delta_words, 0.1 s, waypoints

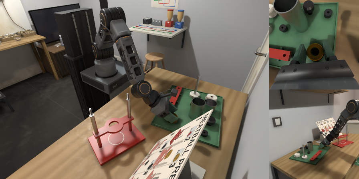R 154 501 497, 75 65 -16, -20 -1 -98, 51. Base. Camera 545, -2 58 81, 100 4 0

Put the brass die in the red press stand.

R left 3 up 16 away 1 tipaway 0 close 10 B501500500
